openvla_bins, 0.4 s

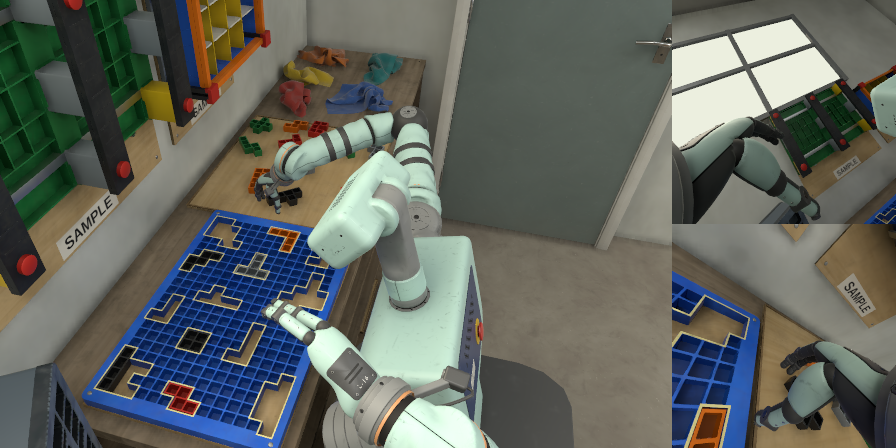R -178 -55 1409, -1 76 65, -68 -48 55, 62, tips 13 2 105, 18 77 105, 4 77 105. L -37 128 587, -51 2 86, 57 75 32, 81, tips 13 10 103, 18 -89 104, 3 -90 105. Base. Camera 954, 2 -76 -65

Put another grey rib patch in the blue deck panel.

150 80 184 126 149 144 198 128 128 128 128 128 128 128 128 128 128 128 128 128 128 128 255 128 128 128 128 128 128 128 128 128 128 128 128
